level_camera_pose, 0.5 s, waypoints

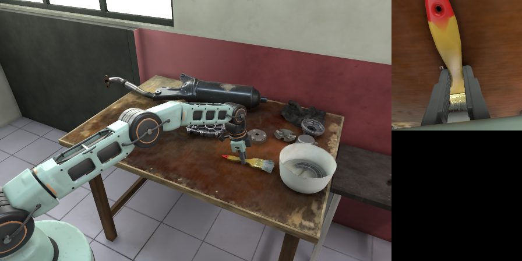R 186 788 899, 25 96 -9, 33 0 94, 17. Camera 787, -1 57 82, 100 1 0
R547697475525596491533500594017

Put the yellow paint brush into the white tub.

R548669475535594496549485586000
